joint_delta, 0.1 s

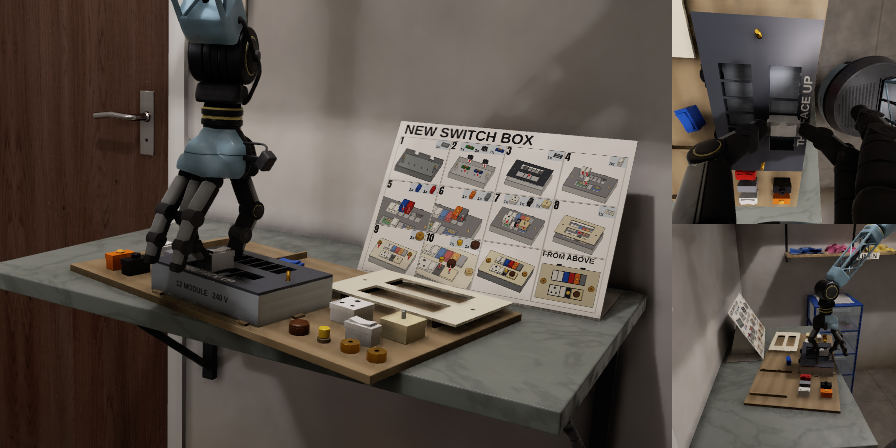R joints 65 47 49 114 -52 45 -151, 583 -272 95, -2 1 -100, -97 22 2, 39, tips 0 -33 176, 30 96 176, 0 29 178, -30 95 176. Torso joints 528. Camera -355 -970 374, 86 46 -20, 48 -88 4

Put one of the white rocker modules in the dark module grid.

R496503495500495496504485t500512497i500500500m500482495r500500500
